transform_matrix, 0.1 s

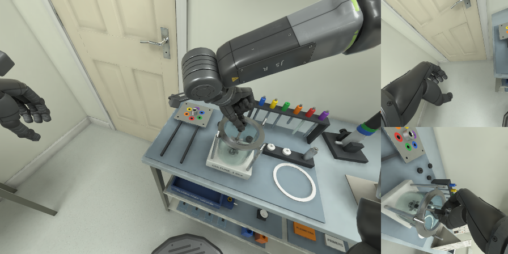R 388 -235 992, -40 -49 -78, 84 -54 -9, 3, tips 16 34 124, 16 59 125, 6 45 63, -10 43 56, -22 42 51. L 414 248 1057, 0 0 -100, -100 -9 0, 39, tips 15 -20 125, 21 -74 126, 4 -74 125, -12 -75 122, -27 -77 109. Base. Head -13 41. Camera 132 -17 1302, 65 -16 -74, -22 -98 3
right matrix: 0.376 0.836 -0.400 0.388 0.685 -0.542 -0.487 -0.235 -0.624 -0.091 -0.776 0.992; gripper: 0.003; thumb: 0.016 0.034 0.124; index: 0.016 0.059 0.125; middle: 0.006 0.045 0.063; ring: -0.010 0.043 0.056; little: -0.022 0.042 0.051
left matrix: 0.087 -0.996 -0.003 0.414 -0.996 -0.087 -0.001 0.248 0.001 0.003 -1.000 1.057; gripper: 0.039; thumb: 0.015 -0.020 0.125; index: 0.021 -0.074 0.126; middle: 0.004 -0.074 0.125; ring: -0.012 -0.075 0.122; little: -0.027 -0.077 0.109
base: 0.000 0.000 0.000
head: -0.220 0.721

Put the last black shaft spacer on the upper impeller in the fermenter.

right matrix: 0.383 0.836 -0.392 0.388 0.677 -0.543 -0.498 -0.235 -0.629 -0.075 -0.774 0.990; gripper: 0.000; thumb: 0.018 0.044 0.121; index: 0.017 0.048 0.121; ring: -0.011 0.042 0.056
left matrix: 0.087 -0.996 -0.003 0.414 -0.996 -0.087 -0.001 0.248 0.000 0.003 -1.000 1.057; gripper: 0.040; thumb: 0.015 -0.019 0.125
head: -0.217 0.721
